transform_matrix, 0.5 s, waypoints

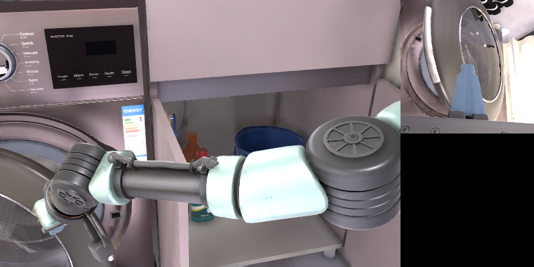R 657 249 534, 63 -23 -74, 31 95 -4, 0. Camera 172 592 973, 46 -77 -44, -86 -52 0
matrix: -0.713 0.311 0.629 0.657 0.209 0.950 -0.234 0.249 -0.670 -0.035 -0.742 0.534; gripper: 0.000

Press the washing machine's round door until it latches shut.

matrix: -0.716 0.309 0.626 0.680 0.215 0.951 -0.224 0.203 -0.664 -0.026 -0.747 0.512
